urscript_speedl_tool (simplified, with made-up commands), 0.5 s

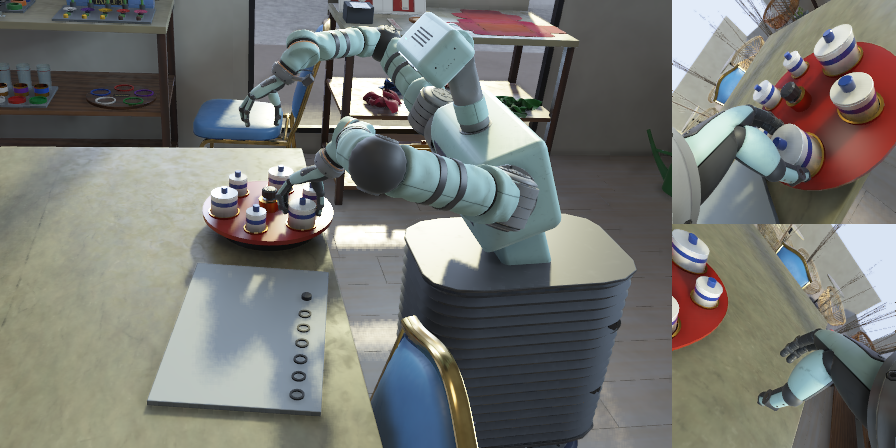R -140 614 1634, 0 100 0, -97 0 -24, 57, tips 13 4 105, 17 74 105, 3 74 105. L -25 683 1314, 0 100 0, 99 0 -16, 56, tips 13 -4 105, 18 -73 105, 3 -72 105. Base. Camera 765, 3 48 88, 100 -7 0

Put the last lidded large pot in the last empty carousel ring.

right: speedl(in_tool([0.000, 0.000, 0.000, 0.00, 0.00, 0.00]), a=5)
right: rq_move(73)
right: set_thumb([0.000, 0.000, 0.000])
right: set_index([0.000, 0.000, 0.000])
right: set_middle([0.000, 0.000, 0.000])
left: speedl(in_tool([0.001, 0.000, -0.025, 0.00, 0.00, 0.00]), a=5)
left: rq_move(35)
left: set_thumb([0.000, 0.009, 0.000])
left: set_index([0.000, -0.011, 0.000])
left: set_middle([0.000, -0.014, 0.000])
set_base([0.000, 0.000, 0.000])
